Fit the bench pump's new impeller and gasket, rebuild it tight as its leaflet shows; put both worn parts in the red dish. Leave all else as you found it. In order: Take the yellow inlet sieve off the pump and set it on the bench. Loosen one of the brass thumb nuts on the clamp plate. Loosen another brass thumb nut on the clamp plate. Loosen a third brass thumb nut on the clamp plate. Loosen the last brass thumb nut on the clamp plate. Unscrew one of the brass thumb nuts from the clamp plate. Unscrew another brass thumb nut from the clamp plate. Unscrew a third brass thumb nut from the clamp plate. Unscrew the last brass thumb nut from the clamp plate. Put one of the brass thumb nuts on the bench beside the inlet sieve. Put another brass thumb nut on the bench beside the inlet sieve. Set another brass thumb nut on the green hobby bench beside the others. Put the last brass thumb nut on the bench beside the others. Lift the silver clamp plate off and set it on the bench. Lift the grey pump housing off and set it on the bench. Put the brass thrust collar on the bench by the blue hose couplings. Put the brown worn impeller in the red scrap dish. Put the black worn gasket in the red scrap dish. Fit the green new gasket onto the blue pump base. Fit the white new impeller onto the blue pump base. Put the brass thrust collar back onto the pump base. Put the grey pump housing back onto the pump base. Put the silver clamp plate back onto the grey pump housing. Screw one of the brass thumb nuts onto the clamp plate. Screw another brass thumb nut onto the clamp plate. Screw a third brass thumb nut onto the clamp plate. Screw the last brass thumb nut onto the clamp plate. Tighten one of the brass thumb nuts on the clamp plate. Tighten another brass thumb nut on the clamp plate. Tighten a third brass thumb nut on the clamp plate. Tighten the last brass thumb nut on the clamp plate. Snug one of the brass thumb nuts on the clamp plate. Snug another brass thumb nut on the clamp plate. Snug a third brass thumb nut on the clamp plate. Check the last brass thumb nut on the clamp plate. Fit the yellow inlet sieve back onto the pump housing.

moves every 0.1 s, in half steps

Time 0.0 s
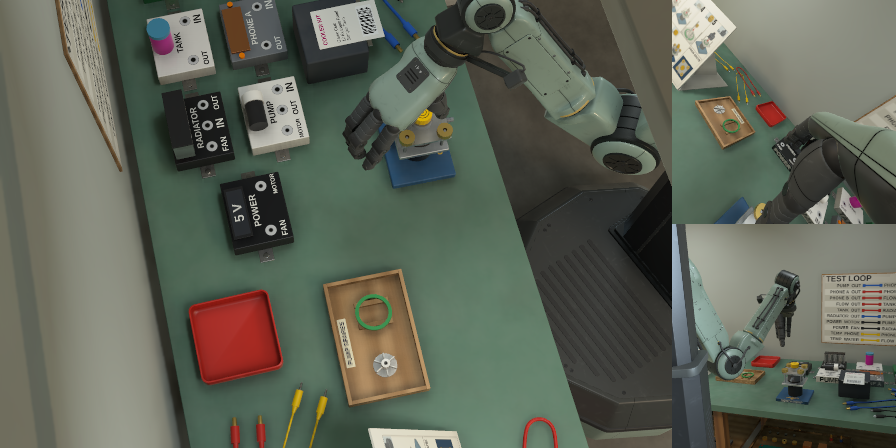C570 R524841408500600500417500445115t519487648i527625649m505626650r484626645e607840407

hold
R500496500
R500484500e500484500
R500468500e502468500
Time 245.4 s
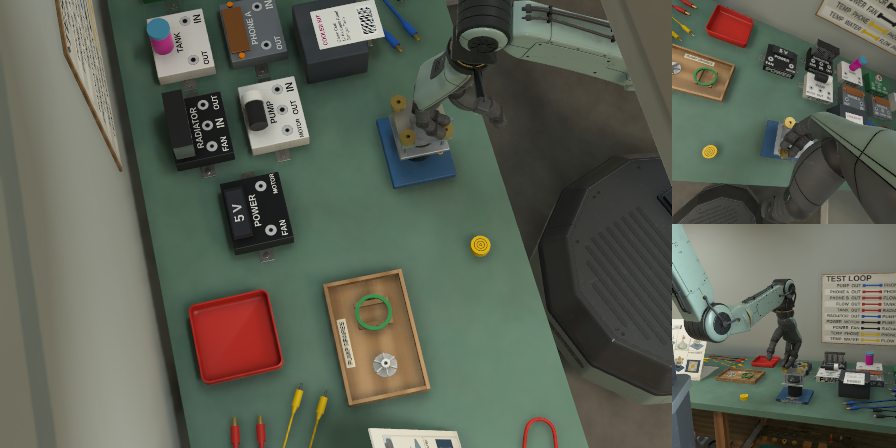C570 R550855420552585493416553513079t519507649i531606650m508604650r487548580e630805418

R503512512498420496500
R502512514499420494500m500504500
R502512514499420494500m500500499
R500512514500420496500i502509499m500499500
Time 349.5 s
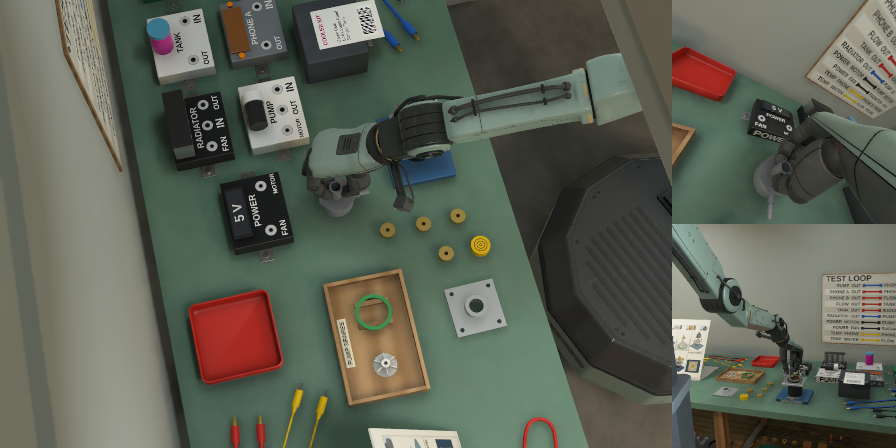C570 R499884404500600500402500519012t519540648i530572650m507570649r486551568e607790409

R500502500
hold
hold
Rt500512496i499493498m500493497
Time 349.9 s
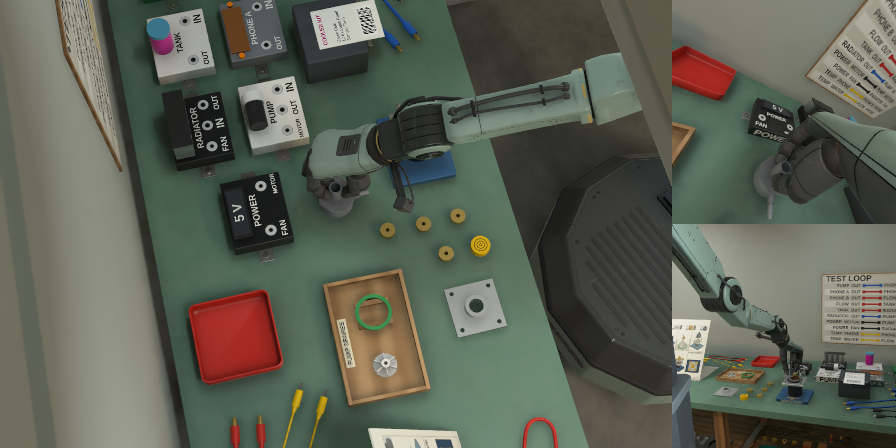C570 R499884404500600500402500519012t519540648i530572650m507570649r486551568e607790409

Rt500504499i500498499m500498499
Rt500499500i500501500m500501500
hold
Ri500501500m500501500
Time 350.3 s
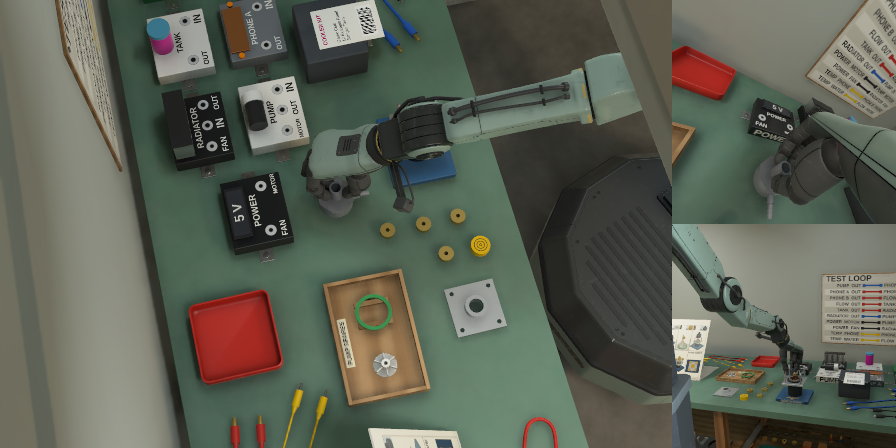C570 R499884404500600500402500519015t519538649i531573650m507572650r486551568e607790409

Rt500499500i500501500
Rt500498500i500503500m500503500
Rt500494500i500506500m500507500r500499503
Rt500495500r500497507
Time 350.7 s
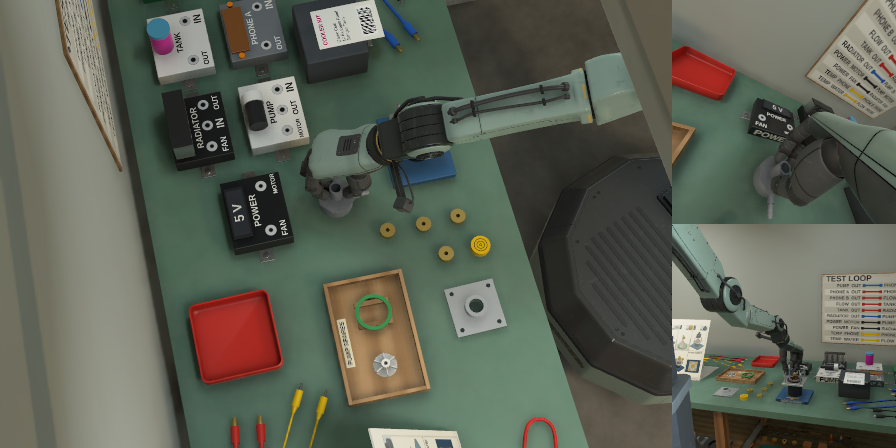C570 R499884404500600500402500519021t519536649i531576650m507575650r486551568e607790409

Rt500497500i500503500m501504500r500497508
Rr500498508
hold
Rr500500503
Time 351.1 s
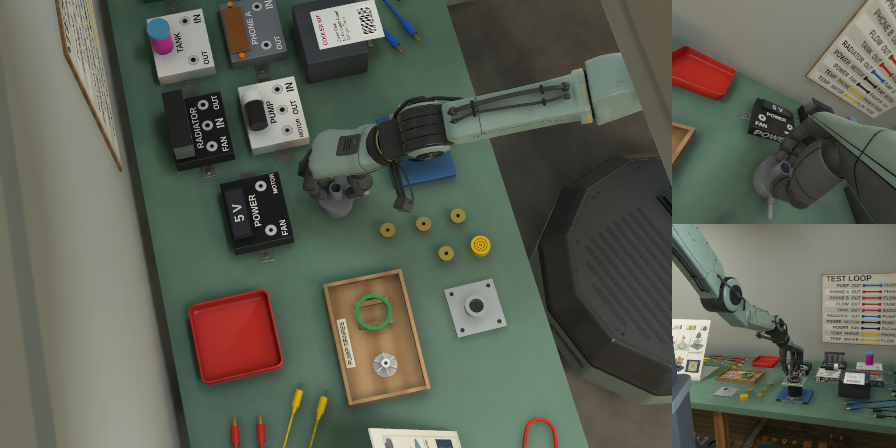C570 R499884404500600500402500519027t519533649i531579650m508579650r486548577e607790409

Rr500500502
hold
hold
R500484500
R500468500
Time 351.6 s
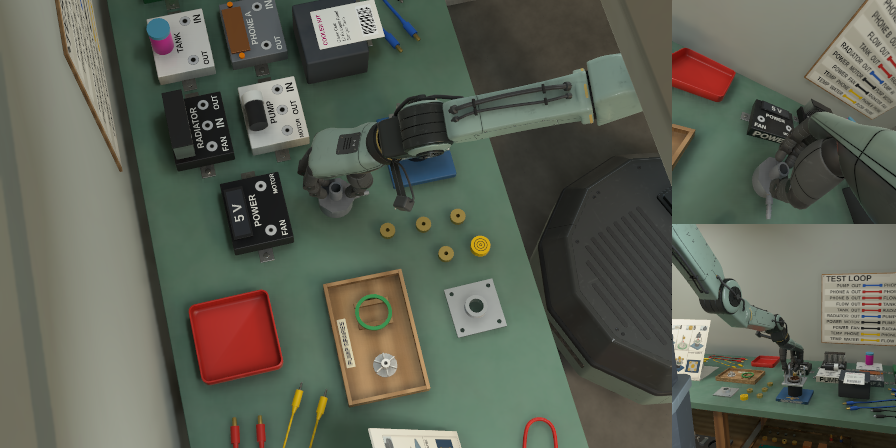C570 R499882404500600500402500519027t519533649i531579650m508579650r486548580e608791409

R500458500
R502456498
R500462498
R500476500
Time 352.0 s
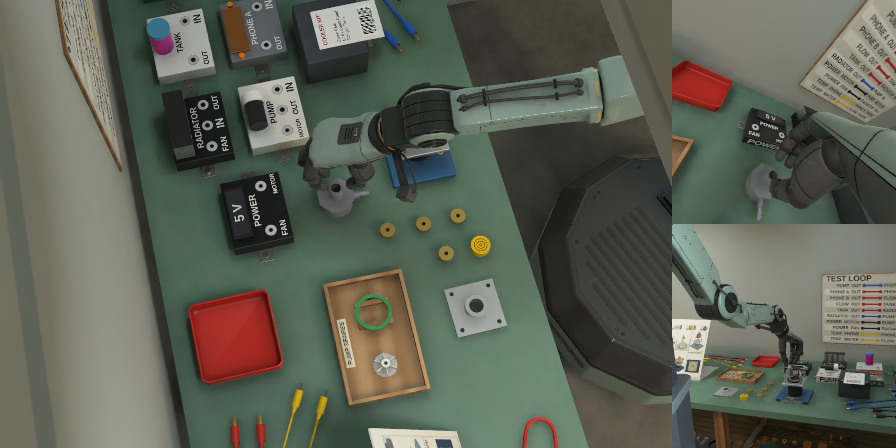C570 R499873404500600500402500519027t519533649i531579650m508579650r486548580e613795409

R500488500
R500496500
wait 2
Rt500499501i500502501m500499500
Rt500490502i499514503m499492495
